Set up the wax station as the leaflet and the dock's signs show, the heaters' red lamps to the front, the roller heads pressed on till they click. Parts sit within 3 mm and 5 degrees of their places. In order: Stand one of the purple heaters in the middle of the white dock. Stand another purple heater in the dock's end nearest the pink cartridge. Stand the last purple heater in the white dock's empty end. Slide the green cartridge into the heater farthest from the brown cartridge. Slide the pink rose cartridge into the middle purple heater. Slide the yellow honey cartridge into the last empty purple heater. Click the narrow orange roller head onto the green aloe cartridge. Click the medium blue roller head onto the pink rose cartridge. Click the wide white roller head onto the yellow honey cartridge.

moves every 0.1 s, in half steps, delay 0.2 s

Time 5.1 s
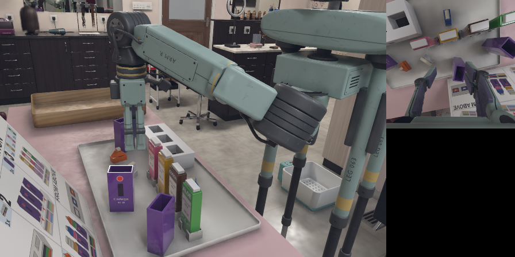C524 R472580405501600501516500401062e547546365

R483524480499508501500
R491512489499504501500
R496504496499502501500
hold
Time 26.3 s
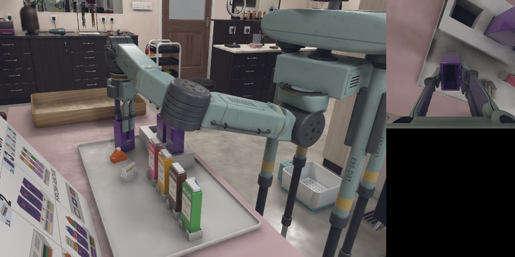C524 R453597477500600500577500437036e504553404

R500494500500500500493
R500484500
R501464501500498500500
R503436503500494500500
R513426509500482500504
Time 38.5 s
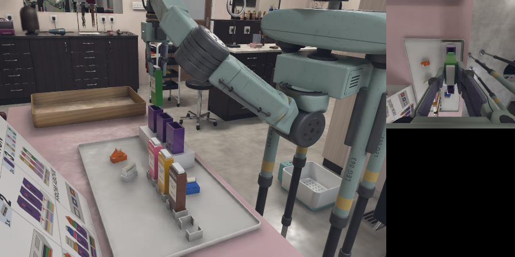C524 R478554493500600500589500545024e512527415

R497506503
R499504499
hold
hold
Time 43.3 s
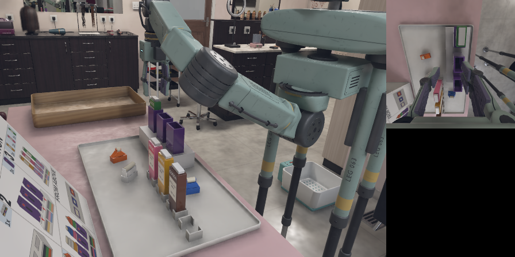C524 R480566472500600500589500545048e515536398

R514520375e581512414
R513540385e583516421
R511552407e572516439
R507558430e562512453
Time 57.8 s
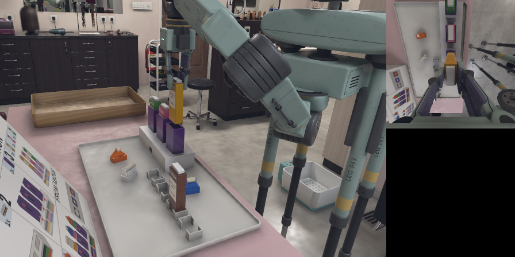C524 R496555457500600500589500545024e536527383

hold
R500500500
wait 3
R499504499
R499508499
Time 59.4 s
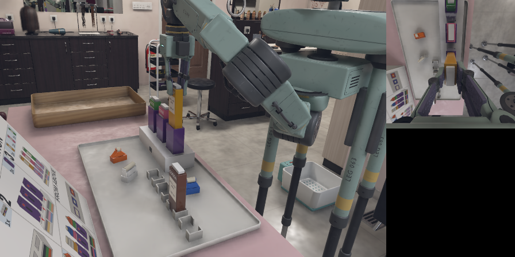C524 R496559457500600500589500545024e536528382

R500562500
R500576500
R499578499
R500574500
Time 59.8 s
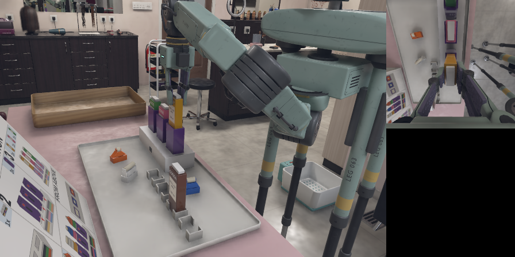C524 R496567457500600500589500545024e535531380

R500562500
R500546500
R501530499
R500520500
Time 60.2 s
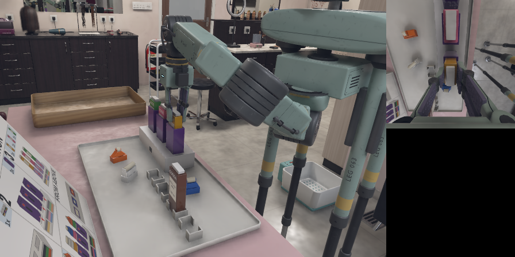C524 R496580457500600500589500545024e534537377

R499516499
R499516499
hold
R499514499500500500500
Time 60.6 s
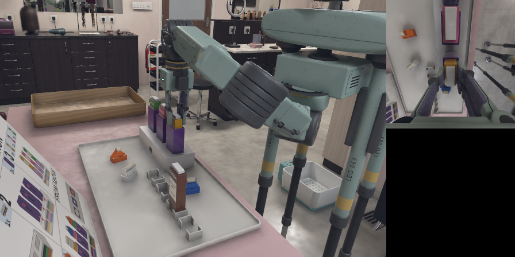C524 R496582457500600500589500545024e534538376

hold
hold
R499508499
R499504499500500500514
R499502499
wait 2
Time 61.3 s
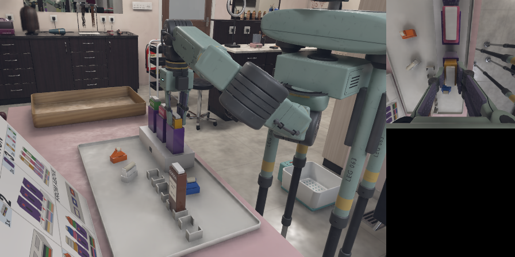C524 R496582457500600500589500545026e534538376

hold
hold
R500498500
R500490500
R500480500
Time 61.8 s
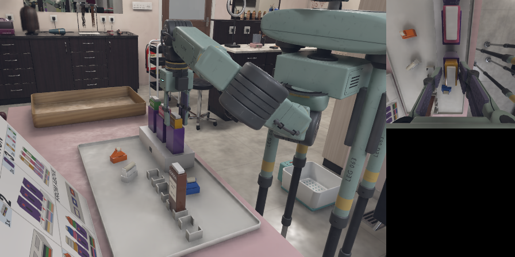C524 R496582457500600500589500545038e534538376

R501458501
R501442501
R499448499
R493466499499506499504
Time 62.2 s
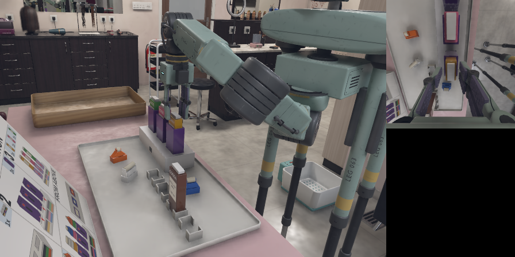C524 R496575457500600500589500545038e535536377

R477484501500520500500
R458496502500536500500
R436502502500554500500
R425508502500564500500
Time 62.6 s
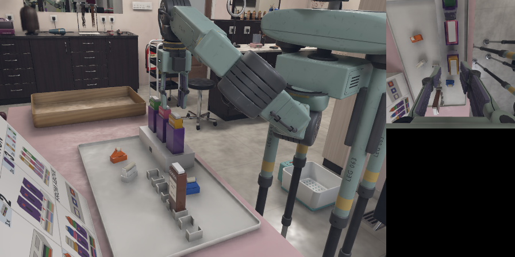C524 R493569457500600500593500536042e534534379

R421530504500570500500
R420552505499570501500e460530523
R418574504499572501500e464536519
R419588502500570503500e470536516
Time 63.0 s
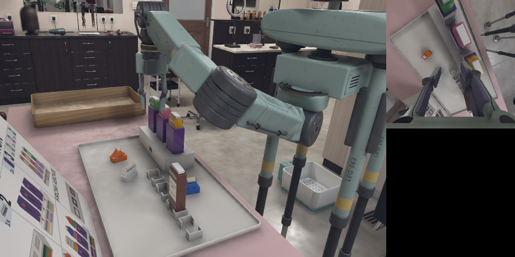C524 R475575458501600500599499483042e521543385

R422592502500566503500e472534515
R428586502500562503500e471538517
R443568503500552503500e475536515
R458552502501538501500e481532512
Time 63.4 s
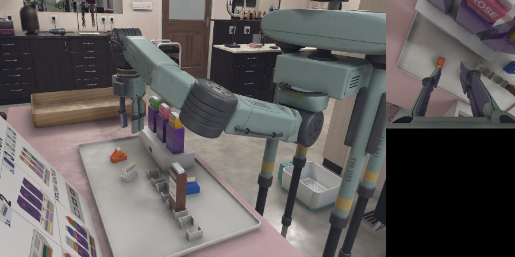C524 R459593458501600500579499439042e514551389

R472534501501524501500
R482522499500514503500
R492512500499508501500
R494504500
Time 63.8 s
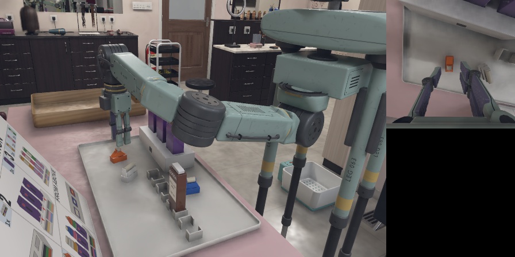C524 R452600458501600500565500424042e511556391

hold
R500500500
hold
hold
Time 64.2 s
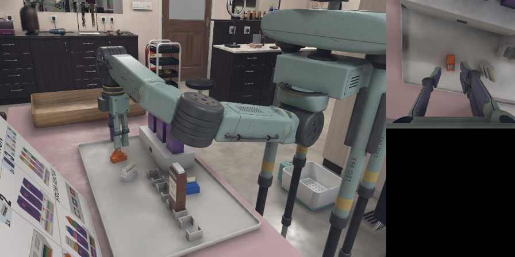C524 R451601458500600500563500423042e510556392

R500508500
R500518500
R500536500
R500546500500500500483
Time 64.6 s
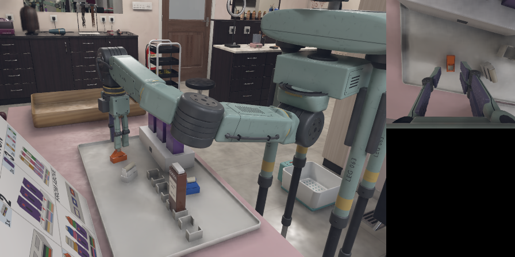C524 R452603458500600500564500423042e510557392

R500540500
R500524500
R501510501
hold
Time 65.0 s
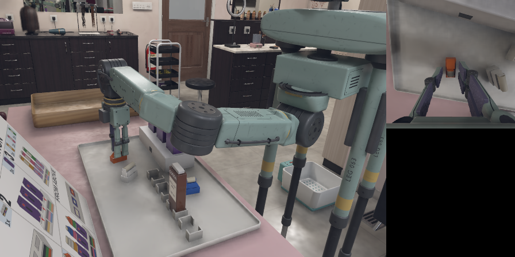C524 R451611458500600500564500423027e510561391

hold
hold
R500500500500500500483
hold
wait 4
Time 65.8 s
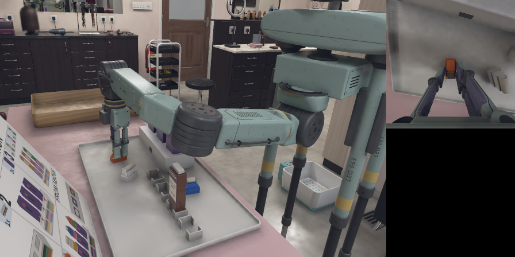C524 R452611459500600500564500423025e510561391

hold
hold
hold
hold
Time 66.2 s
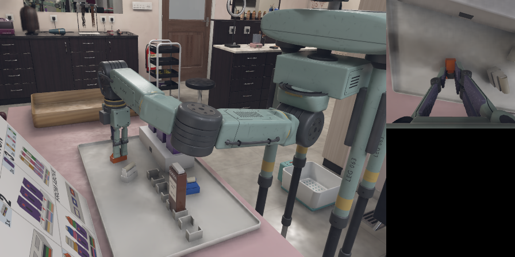C524 R452611459500600500564500423017e510561391

R500496500
R500486500
R502464504500498500500
R506436508500492500500
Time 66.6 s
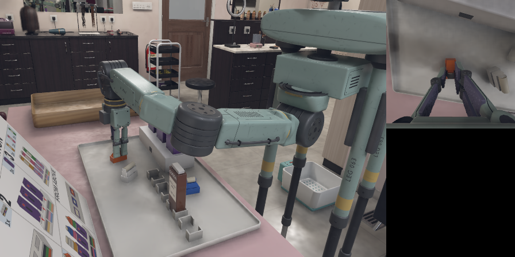C524 R452611458500600500564500423017e510561391

R517412523500474500500
R530402544500454500500
R541398559500438500500
R546398566500430500500
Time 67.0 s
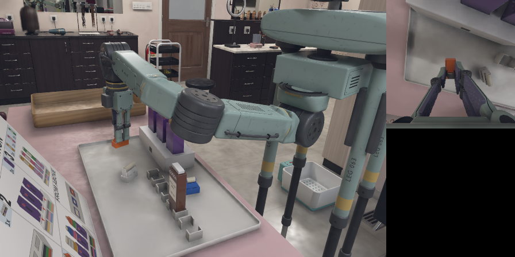C524 R455594464500600500577500436017e510551394

R547400567501426499500
R547404567501426499500
R548416569500424500500
R549438571500426500500e499462548
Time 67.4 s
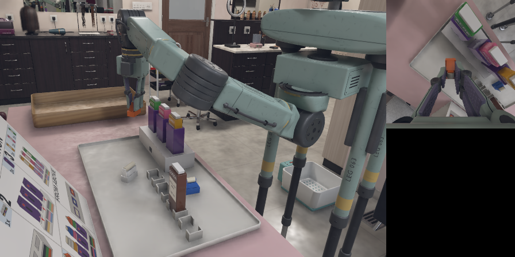C524 R464575476500600500597500477017e511539401

R544466564500432500500e486494539
R535488551501442499500e480510531
R527498538501456499500e488504522
R518502525500472500500
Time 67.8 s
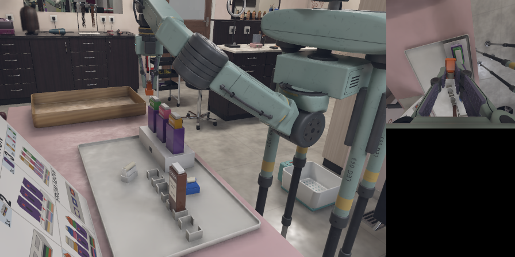C524 R474563491500600500595500532017e510531413

R509504514500486500500
R503508506501494499500
R501510501
R500508500
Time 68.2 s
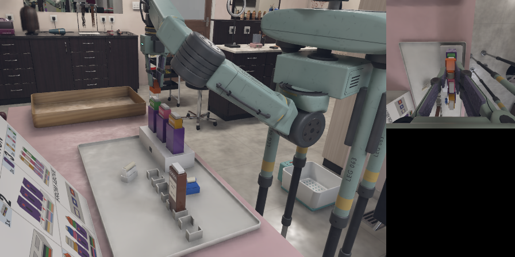C524 R477564495500600500590500544017e510530415

R499504499
R499504499
hold
R500500500
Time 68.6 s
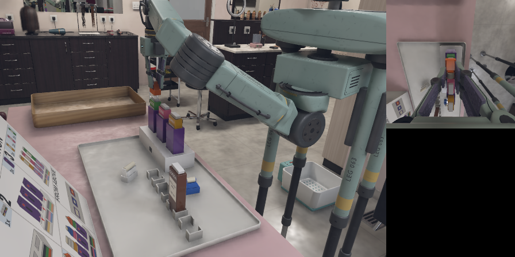C524 R477565495500600500589500545017e509531415

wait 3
R500508500
R503514500
R501518499
R500516500
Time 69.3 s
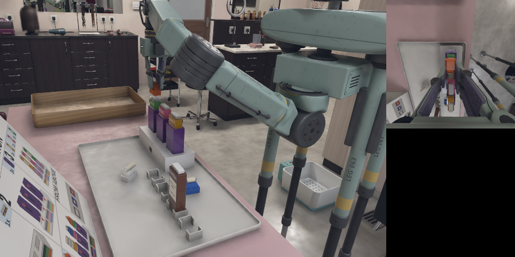C524 R477566495500600500589500545017e509532414

R500514500
R500512500
R500508500
hold
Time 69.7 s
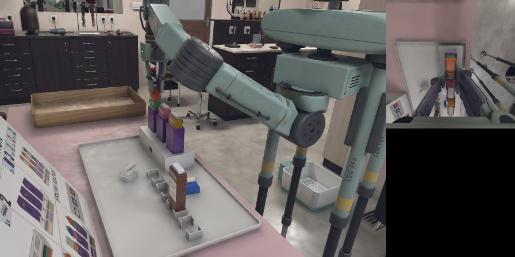C524 R477569495500600500589500545017e509532413

hold
hold
R500510500
R500518500
R499524499
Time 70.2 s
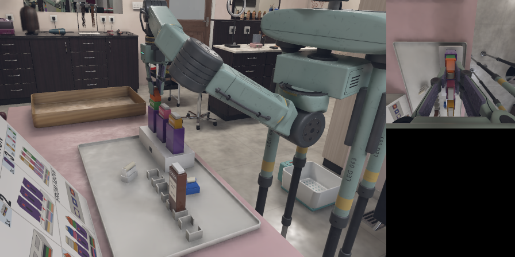C524 R477571495500600500589500545017e509533413

R499530499
hold
hold
R497528497
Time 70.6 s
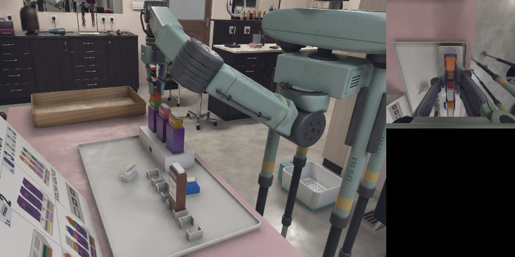C524 R477571495500600501589500545017e509533413

hold
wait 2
R499514499
R499504499499500499515
R499502499
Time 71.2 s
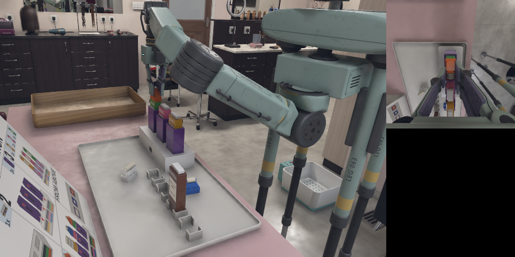C524 R477572495500600501589500545017e508534413

hold
hold
R500500500
R499492499
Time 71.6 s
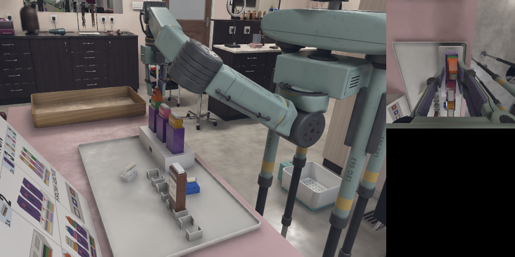C524 R477571495500600500589500545032e509533413

R500478500
R500454500
R500440500499498501497
R498452487499494501500
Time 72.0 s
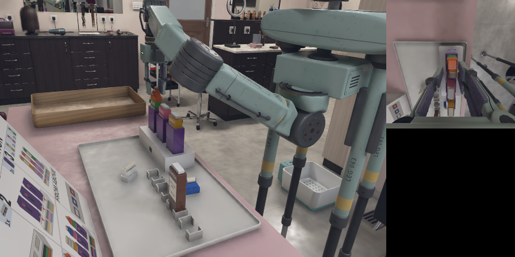C524 R477569494500600500589500545032e509532413

R497472470500486500500
R496490434500470500500
R497498400500454500500e537502423
R503502384500446500500e537522409
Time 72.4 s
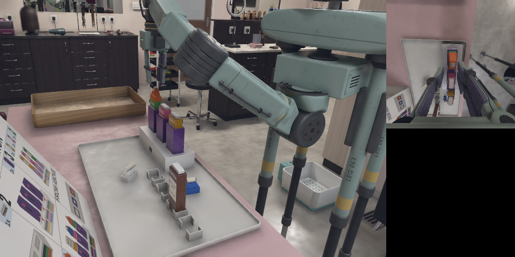C524 R477560492500600500587500549029e512528414

R510504376500440500500e545522406
R521512382500440500500
R533524384499440499500
R543552388499440499500
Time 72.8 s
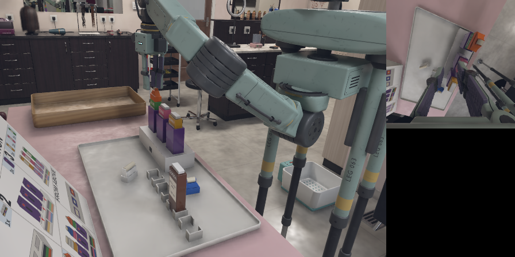C524 R478560465499600500558500581029e524531390

R550580394500440497500
R559596400501440499500
R570602402500440500500e611544420
R575598412499444499500
